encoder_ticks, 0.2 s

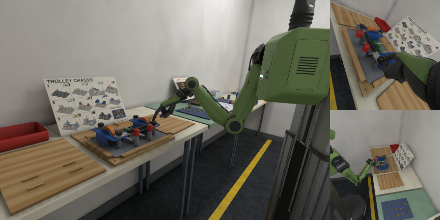R joints 13 -2 123 -97 -5, 501 -144 94, 2 -2 -100, 100 7 2, 0, tips 33 78 94, 34 114 119, 5 40 64, -10 37 59. Torso joints 737. Base. Camera 401 730 383, 12 -96 -26, -99 -14 6
2194,2027,3443,942,1995,0,33,78,94,34,114,119,5,40,64,-10,37,59,737,0,0,2048

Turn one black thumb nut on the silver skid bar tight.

2196,2035,3435,932,1999,0,33,79,94,31,108,122,6,40,64,-10,37,59,737,0,0,2048
